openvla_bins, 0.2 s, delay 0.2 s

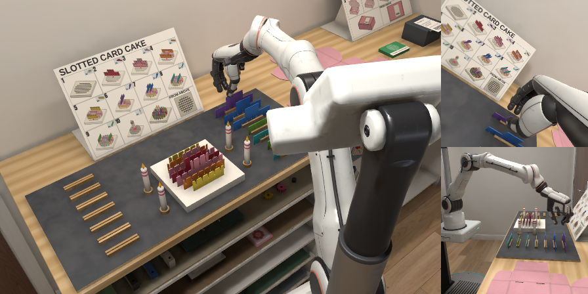R 19 -190 1407, -2 71 70, -58 -58 57, 16, tips 21 48 177, 33 85 178, 8 85 177, -14 58 94, -30 55 84. Base. Camera 914, -4 -75 -66

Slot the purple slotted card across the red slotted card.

134 128 140 128 128 128 30 128 128 128 128 128 128 128 128 128 128 128 128 128 128 128 128 128 128
